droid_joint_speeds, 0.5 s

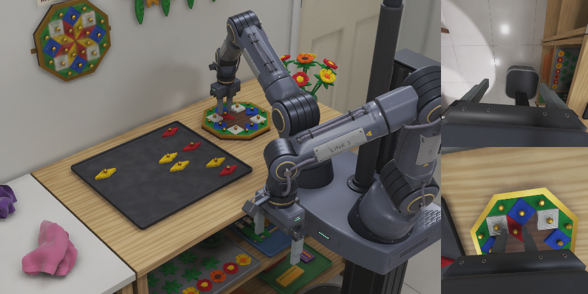R joints 101 44 -9 69 17 47 -29, -79 -731 46, 0 -5 -100, -100 -6 0, 31. L joints -16 20 3 102 -22 66 29, 422 140 280, 0 0 -100, 0 -100 0, 110. Torso joints 531. Base. Camera 1110 868 1189, -49 -67 -55, -81 59 0

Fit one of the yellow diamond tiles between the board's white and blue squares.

[-0.24, -0.49, 0.01, 0.81, -0.10, -0.32, -0.06, 0.72, 0.00, 0.00, 0.00, 0.00, 0.00, 0.00, 0.00, 0.00, 0.000, 0.000, 0.000, 0.000]
